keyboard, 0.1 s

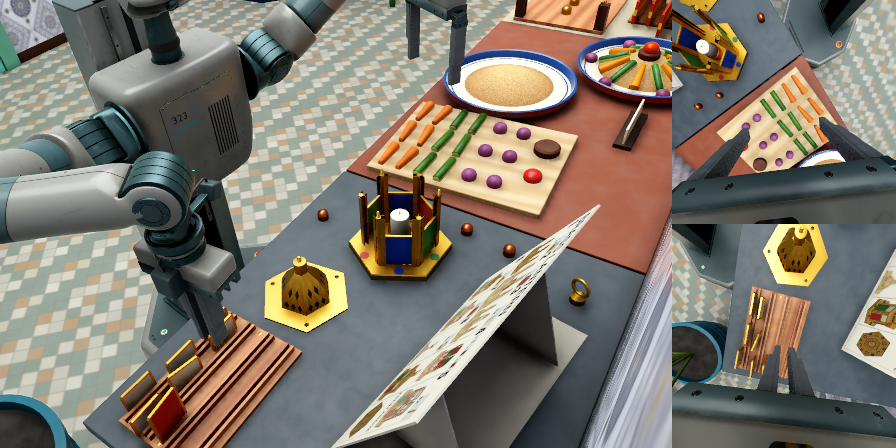R -229 643 498, 1 100 0, 87 -1 -49, 14. L 155 552 1077, 0 100 0, -48 0 88, 128. Base. Camera 794, -5 67 74, 100 8 0

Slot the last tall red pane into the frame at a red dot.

R> a16 f7 s13
